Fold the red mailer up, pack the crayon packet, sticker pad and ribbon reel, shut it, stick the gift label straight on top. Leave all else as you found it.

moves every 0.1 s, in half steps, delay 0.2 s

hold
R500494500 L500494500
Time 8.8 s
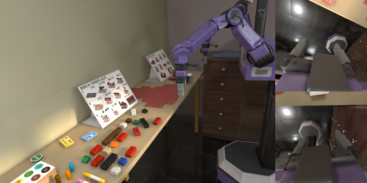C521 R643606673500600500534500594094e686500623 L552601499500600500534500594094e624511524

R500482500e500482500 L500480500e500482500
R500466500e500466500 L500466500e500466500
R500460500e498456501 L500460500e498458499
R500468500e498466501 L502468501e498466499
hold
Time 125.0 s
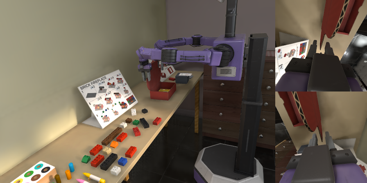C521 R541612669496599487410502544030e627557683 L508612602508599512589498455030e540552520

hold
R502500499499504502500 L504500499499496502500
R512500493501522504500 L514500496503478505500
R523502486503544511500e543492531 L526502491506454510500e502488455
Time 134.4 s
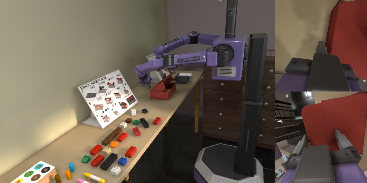C521 R553613620528585456420546539094e615548670 L513640633531586540589488457000e545568548

hold
hold
R502500499501500502500 L512500493
L524500488e484492462
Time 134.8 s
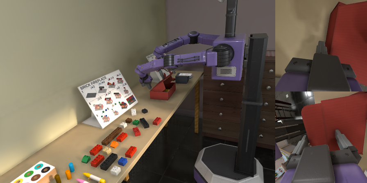C521 R553613620528585456420546539094e615548670 L514641634531586540589488456000e546568549

R498502499501500502500 L527500485e483490458
R493506502501500502500 L524498488e488488468
R489514503506500510500 L515498492
R488522507509500519500
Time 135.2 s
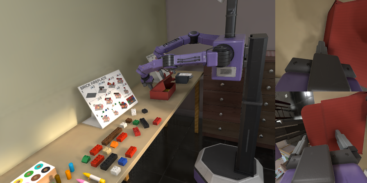C521 R553613620527586456420545539094e616548670 L517641633531586540589488457000e544567545

R488530507515500529500
R490534507519502536500e529488529
R492536506522502546500
R494534507527502553500
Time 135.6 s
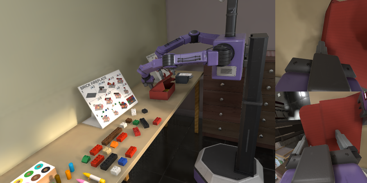C521 R552616620518590461415535541094e617547671 L518641632530586540590489457000e543566543

R496534507529502560500
R494534507532502563500e540456522
R489536509530502563500
R481538509526500557500
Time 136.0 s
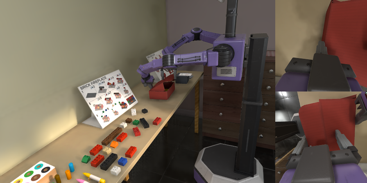C521 R552621620492596474410504544094e623543676 L517641632530586541590489457000e543566542

R471540513519500545500
R462542516512500530500
R454542522505500512500
R449544525498502493500
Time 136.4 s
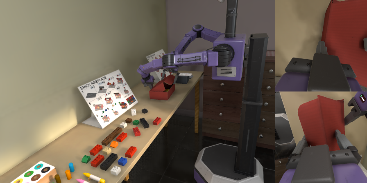C521 R549626621463592487414472542094e626537677 L518641632530586541590489457000e543566542

R459544522489502474500
R475540514480502459500e471570498
R493532502477500456500
R507532496478500461500
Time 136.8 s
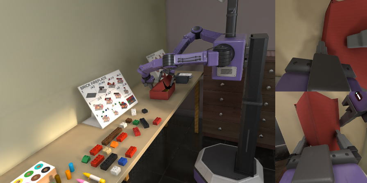C521 R543630625464592488414472542094e623540675 L518640632530586541590489457000e543566542

R512528493482500468500
R512520493488500478500
R512514493494500490500
R515510492500500500500 L499496498
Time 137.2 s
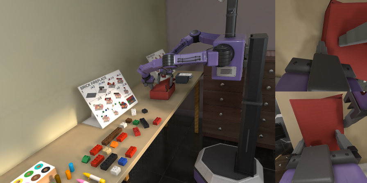C521 R543633625480596479410491544094e620547675 L519640632531586540589488456000e543566542

R515508492501500502500 L487474480499500502500
L478442459496500507500
L490418445494502513500
L515410440495502517500
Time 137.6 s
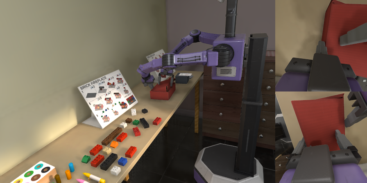C521 R544633624478596480411489543094e621546676 L518639631531586540589488456000e543565541

L547418443495502517500
L573432441498500516500
L586456445497500512500
L589478448497500510500e511446432
